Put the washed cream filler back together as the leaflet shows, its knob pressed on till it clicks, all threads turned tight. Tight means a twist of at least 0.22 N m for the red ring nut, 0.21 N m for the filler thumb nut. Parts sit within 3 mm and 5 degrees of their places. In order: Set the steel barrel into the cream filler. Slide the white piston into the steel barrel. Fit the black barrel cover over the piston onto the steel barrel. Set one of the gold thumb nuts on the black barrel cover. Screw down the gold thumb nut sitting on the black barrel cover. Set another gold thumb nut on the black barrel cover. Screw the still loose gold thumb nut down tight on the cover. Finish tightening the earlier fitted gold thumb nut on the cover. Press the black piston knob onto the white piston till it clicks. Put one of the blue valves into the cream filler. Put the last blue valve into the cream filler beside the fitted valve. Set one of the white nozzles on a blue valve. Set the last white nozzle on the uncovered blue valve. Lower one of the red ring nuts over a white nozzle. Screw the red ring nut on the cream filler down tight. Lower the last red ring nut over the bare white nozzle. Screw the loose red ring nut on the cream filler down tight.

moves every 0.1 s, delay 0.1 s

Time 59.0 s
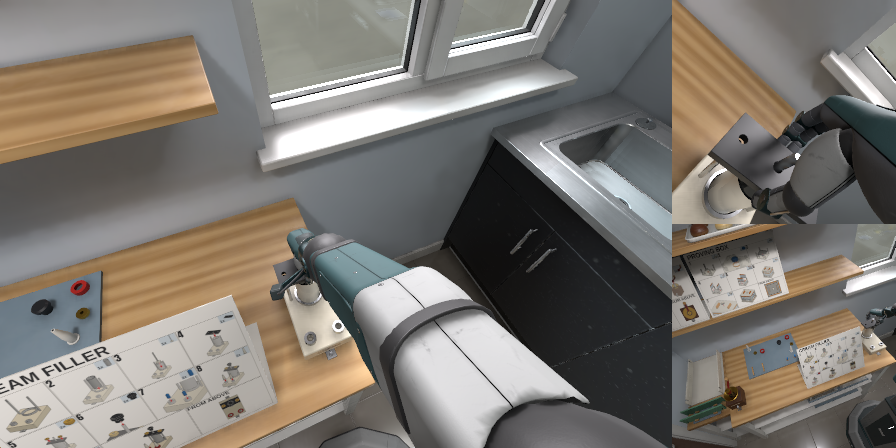C554 R479652335499600501462499593053t515511624i521578625m504579625e521543246 E572554

R500512499
R500509499
R500504500
hold
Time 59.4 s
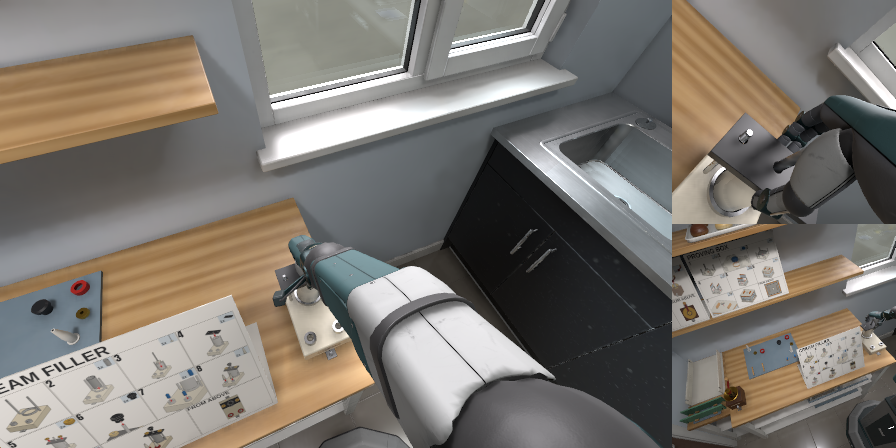C554 R479657335499600501462499592053t515511624i521578625m504579625e520545249 E572554

hold
Rt501509500i500495500m500497500
Rt500499500i500499500m500499500
R500501500t500498500i500502500m500502500
Rt500496500i500504500m500504500
Rt500493500i500510500m500510500
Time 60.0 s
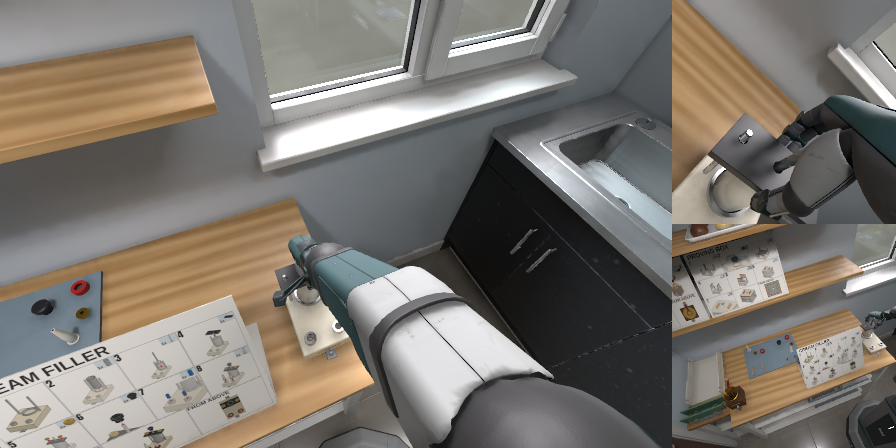C554 R479657335499600501462499592057t515508624i521580625m504580625e520545249 E572554

hold
Rt500498500m500505500
Rt500501500i500501500
hold
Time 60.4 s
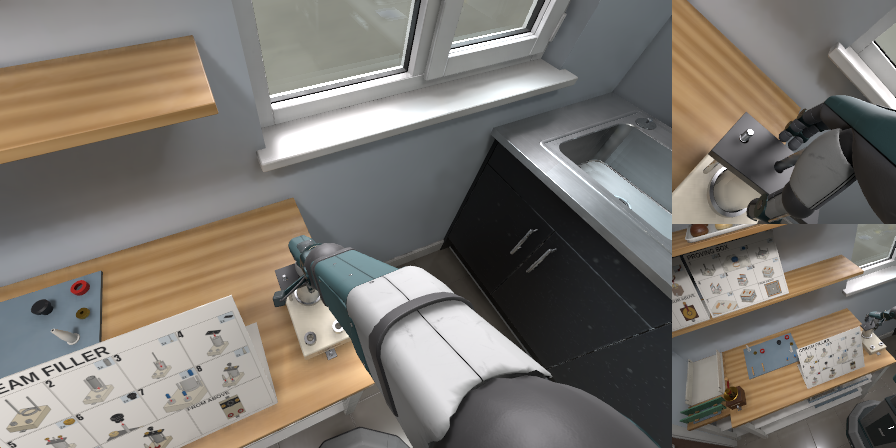C554 R479657335499600501462499592070t515504624i521589625m504589625e520545249 E572554

hold
R500492500
R500480500
R500467500
R500460499
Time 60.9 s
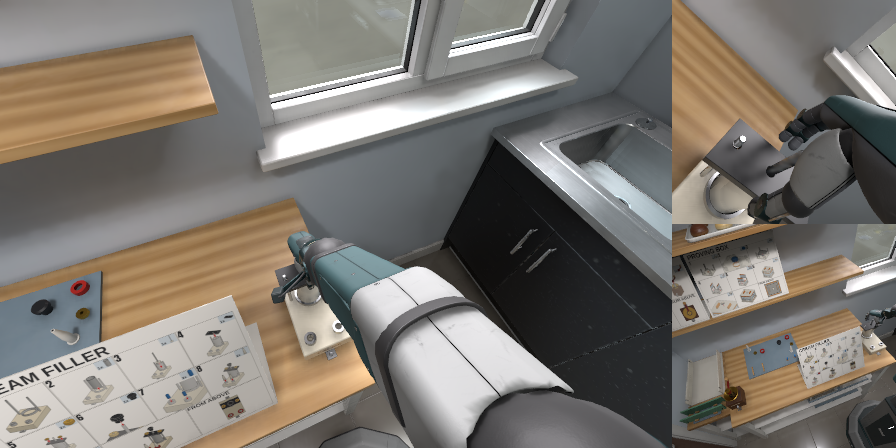C554 R479652335499600501462499592070t515504624i521589625m504589625e521544247 E572554

R499458501
R498460505
R493471515
R486487529
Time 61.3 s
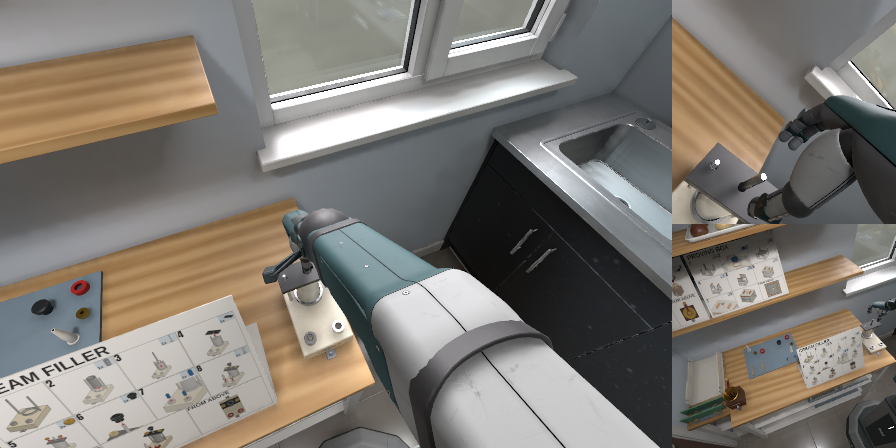C554 R479635336499600501462498592069t515504624i521589625m504589625e524539240 E572554

R480506539500499500500
R478519544500499499500
R479528542
R480534538500499500500
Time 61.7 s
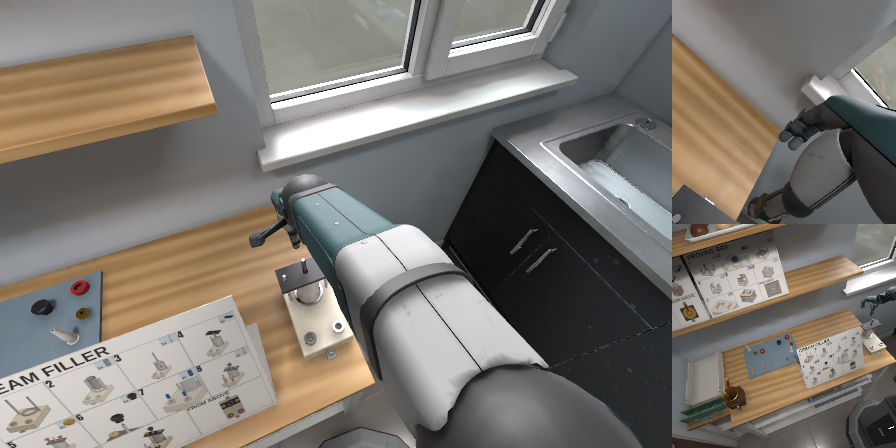C554 R471638352499600500461500592069t515504624i521589625m504589625e519547251 E572554

R482539535
R483543533501499500500
R485545530
R486547527
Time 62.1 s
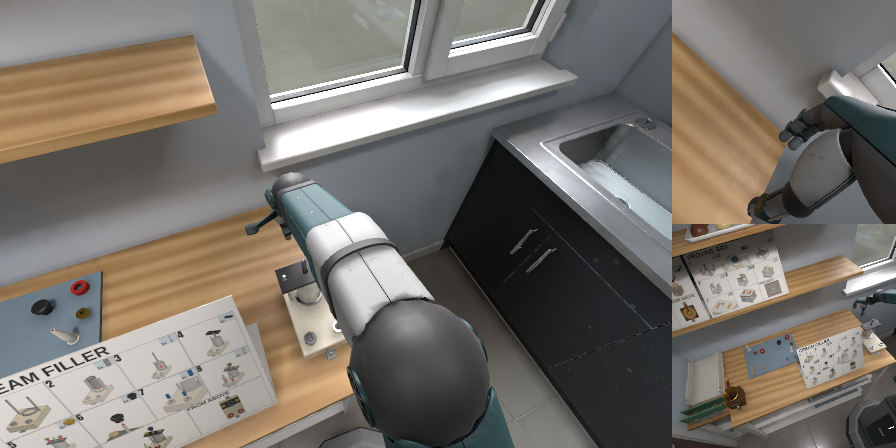C554 R463654366500600499460501592069t515504624i521589625m504589625e512563266 E572554

R490543520
R494536512
R497523505
R499510501
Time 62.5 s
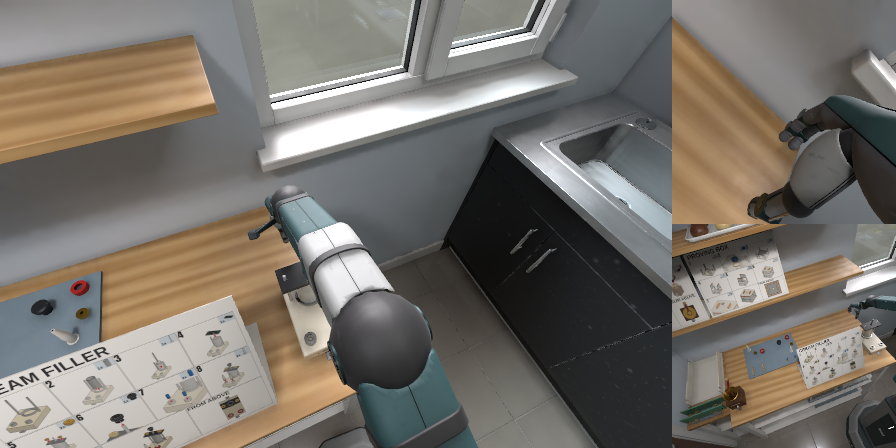C554 R460671374500600500460500592069t515504624i521589625m504589625e507581276 E572554

hold
hold
hold
hold
B499500500
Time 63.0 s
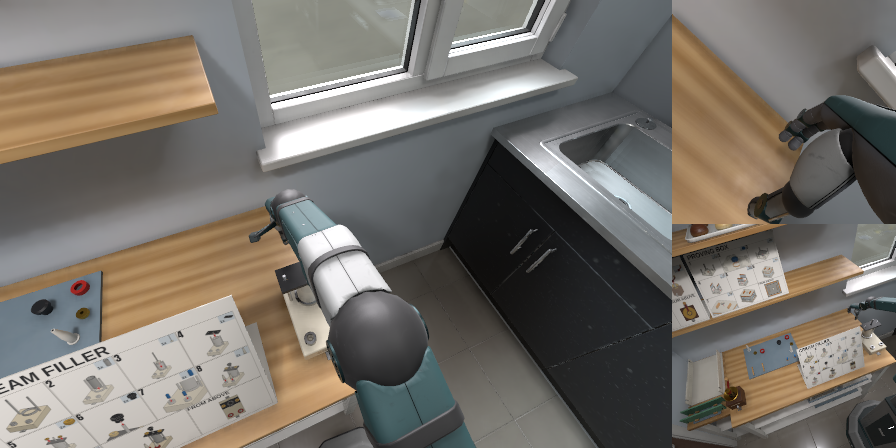C554 R460672374500600500460500592069t515504624i521589625m504589625e507582276 E572554

B495500500
B488500501
B481500502
B475500503
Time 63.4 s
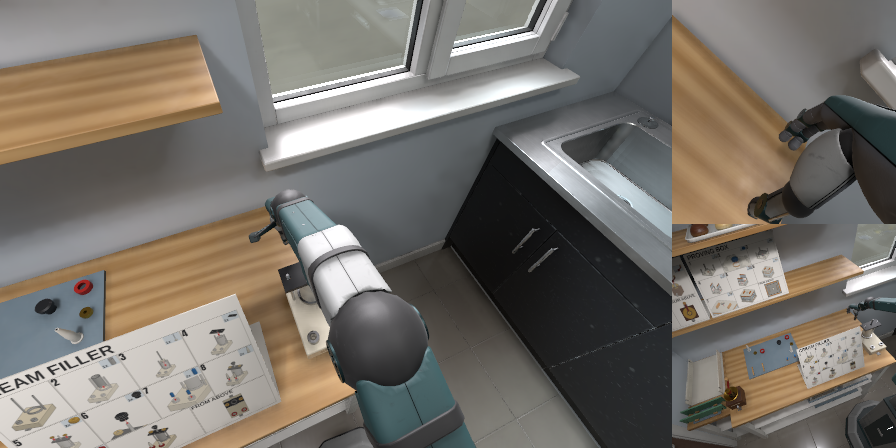C554 R459672374499600500460500592069t515504624i521589625m504589625e508582276 E572554

B469500503
B462500503
B456500504
B452500504
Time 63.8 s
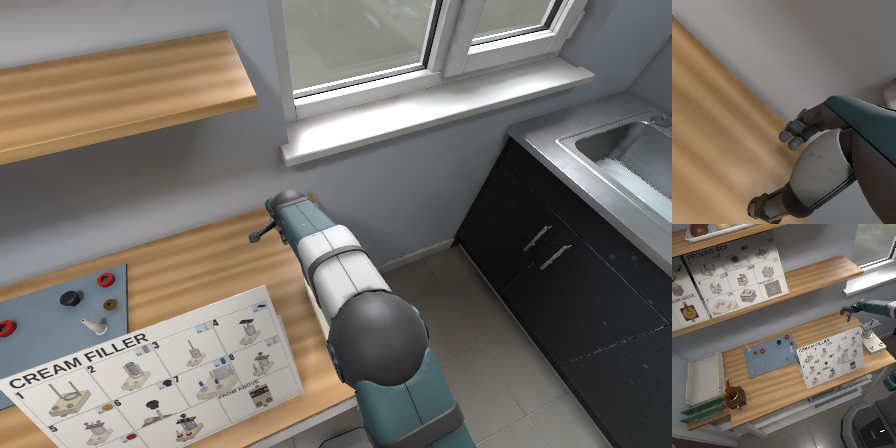C554 R459672374499600500460500592069t515504624i521589625m504589625e509582276 E572554

B447500505
B442500505
B437500505
B433500506
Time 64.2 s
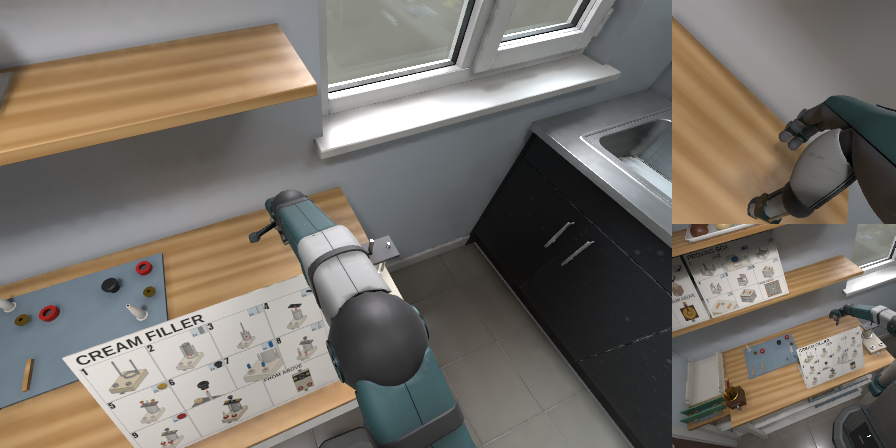C554 R459672374499600500460500592069t515504624i521589625m504589625e510582277 E572554

B431499506
B429499506
B426500505
B424500505
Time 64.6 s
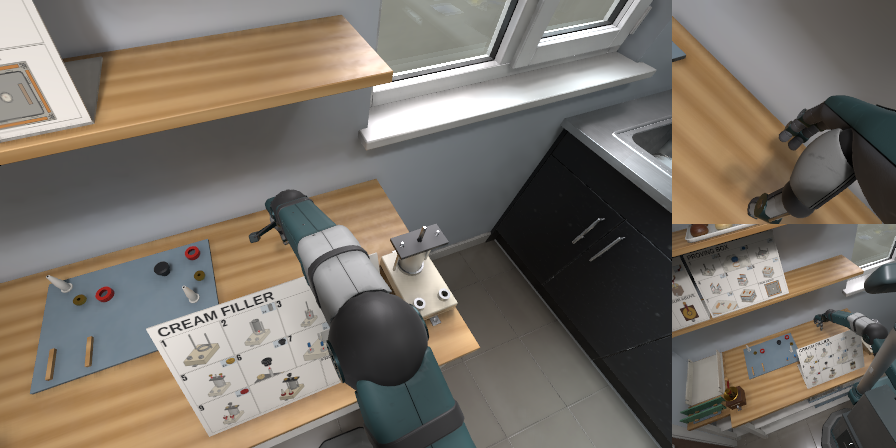C554 R460672374500600500460500592069t515504624i521589625m504589625e511582277 E572554

B424499506
B423499507
B423500505
B424500505
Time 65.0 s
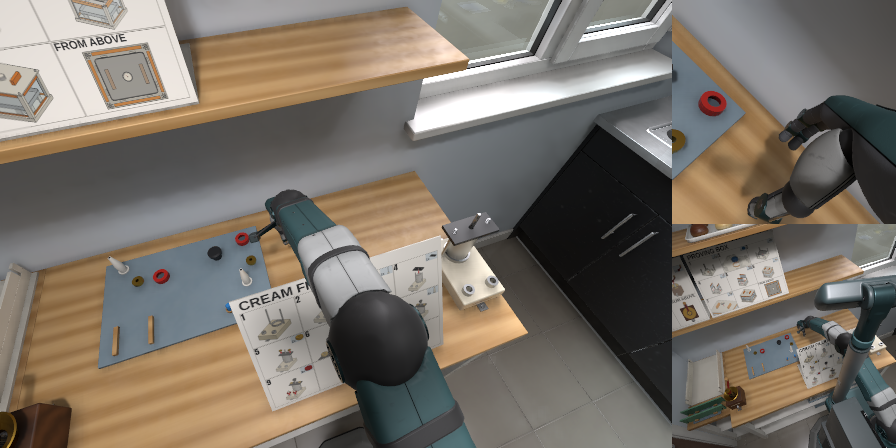C554 R460672374500600500460500592069t515504624i521589625m504589625e511582277 E572554

B425499506
B427499507
B429500505
B432500504
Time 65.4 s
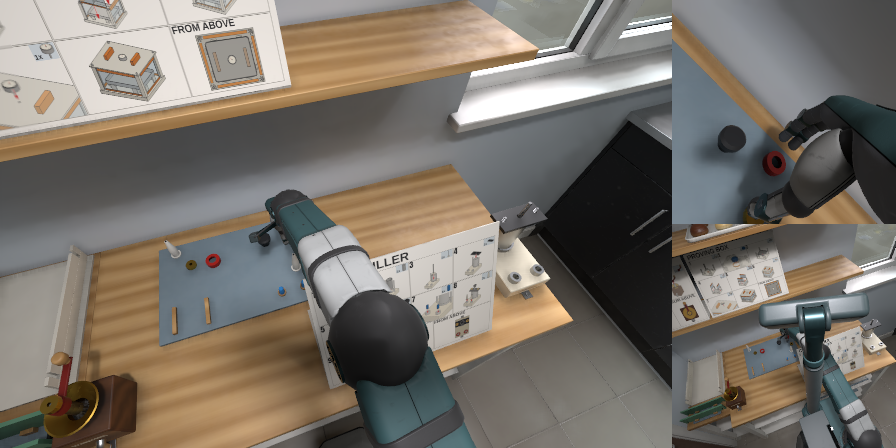C554 R460672374500600500460500592069t515504624i521589625m504589625e511582277 E572554

R501500500 B436500505
B439500505
B444500505
B448500505
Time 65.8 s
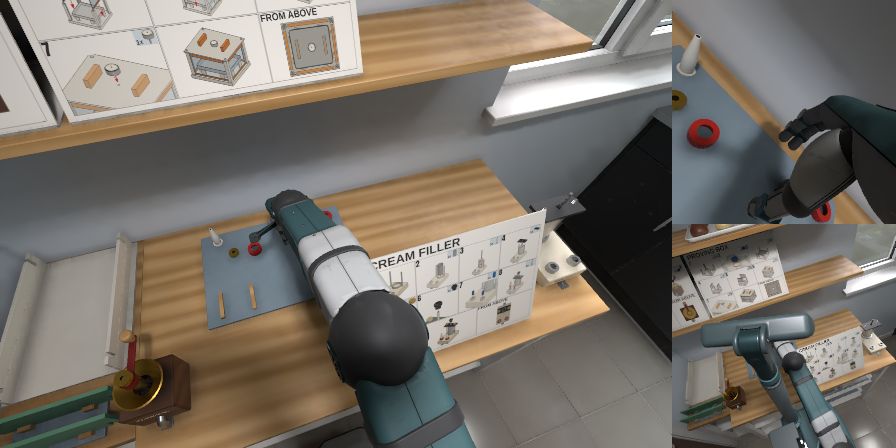C554 R460672374500600500460500592069t515504624i521589625m504589625e510582277 E572554

B454500504
B460500503
B466500503
B472500503
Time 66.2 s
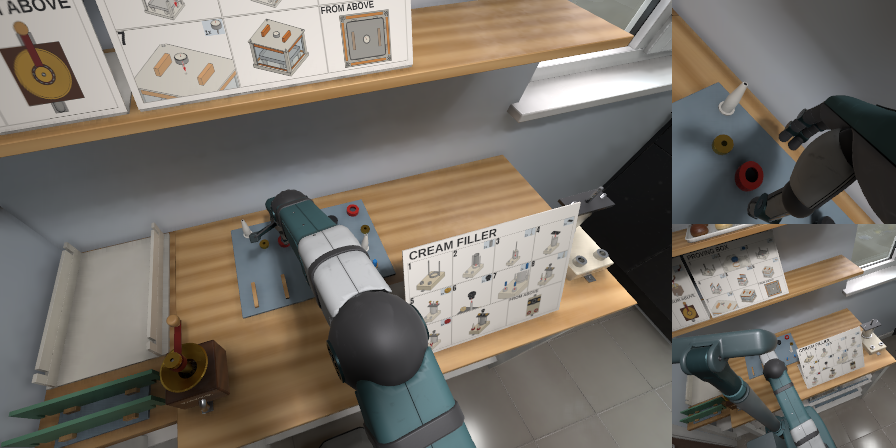C554 R460672374500600500460500592069t515504624i521589625m504589625e509582276 E572554

B477500502
B484500502
B491500501
hold
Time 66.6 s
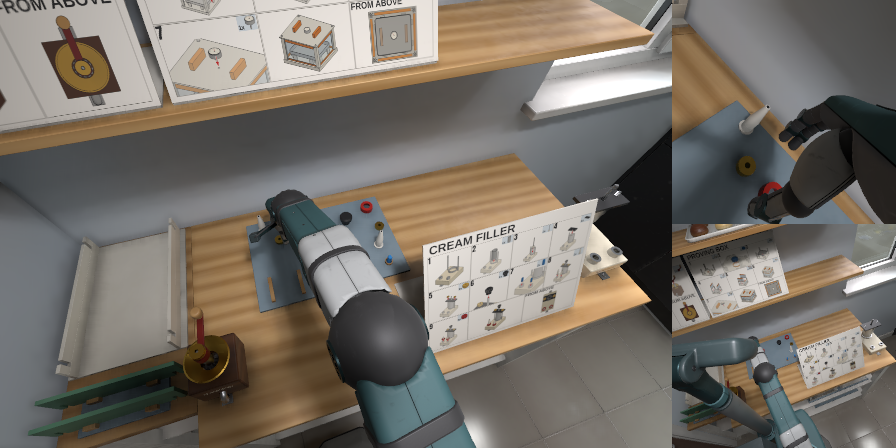C554 R460672374500600500460500592069t515504624i521589625m504589625e508582276 E572554

hold
hold
hold
R496508503t500504500i500496500m500496500
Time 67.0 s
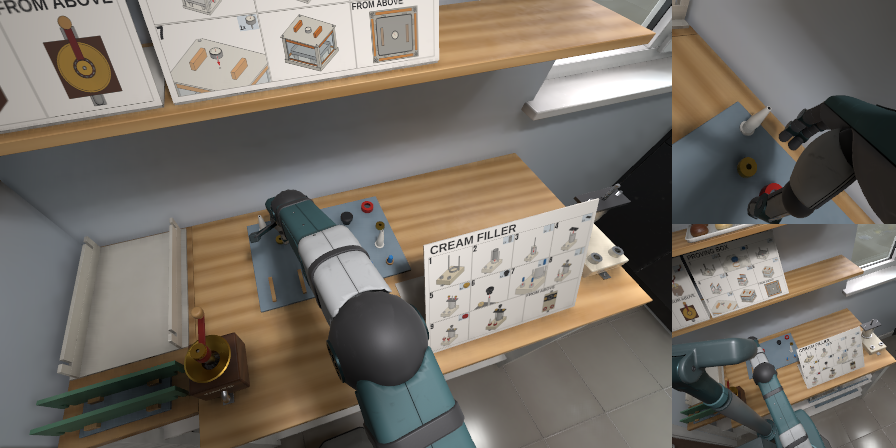C554 R460672374500600500460500592069t515504624i521589625m504589625e507582276 E572554

R493516507500499500500t500512500i500488500m500488500
R491524509t500512500i500488500m500488500
R492527508500499500500t500511500i500489500m500488500
R495527504t500503500i500495500m500495500
